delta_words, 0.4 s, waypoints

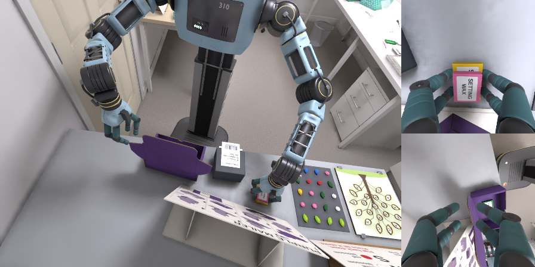R -187 588 402, 15 98 -9, 50 0 87, 28, tips 19 -22 131, 19 22 131, -19 22 131, -19 -22 131. L 330 786 289, 0 100 0, 97 0 -26, 44, tips 18 29 131, 19 -31 131, -19 -31 131, -19 30 131. Base. Camera 1582, 8 81 58, 99 -10 0

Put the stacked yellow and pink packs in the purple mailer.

R right 0 close 1t500500500i500500500m500500500r500500500 L left 16 up 72 away 9 tipaway 0 close 15t500488497i500520495m500520495r500481495 B500500500
